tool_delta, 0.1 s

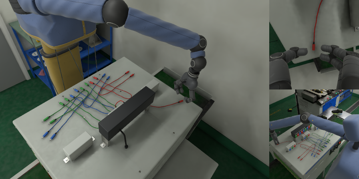R 372 824 713, -3 100 -1, -43 0 90, 36, tips 0 -30 159, 15 29 160, -15 28 160. Base. Camera 887, 7 74 67, 100 -9 0

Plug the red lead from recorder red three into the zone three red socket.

R500500511500499500501t500500501i500501500m500501500
